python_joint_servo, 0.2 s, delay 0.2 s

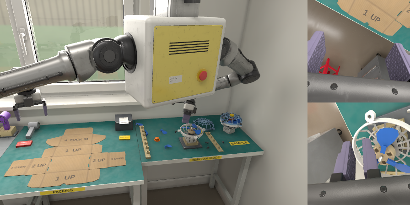R joints 12 67 -58 116 77 -60 -16, 243 -297 926, -26 38 -89, 73 -52 -44, 15. L joints -8 79 -6 117 74 -83 27, 360 480 1100, 0 0 -100, 0 -100 0, 94. Torso joints 543. Base. Camera -605 426 1540, 79 -46 -41, -49 -87 3
right.servo_j([0.205, 1.172, -1.016, 2.022, 1.337, -1.052, -0.285])
right.gripper.move(0.015)
left.servo_j([-0.139, 1.374, -0.099, 2.035, 1.286, -1.449, 0.478])
left.gripper.move(0.094)
torso.move(0.543)
base.move(0.000, 0.000, 0.000)

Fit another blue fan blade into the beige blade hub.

right.servo_j([0.207, 1.070, -0.977, 2.013, 1.325, -1.154, 0.526])
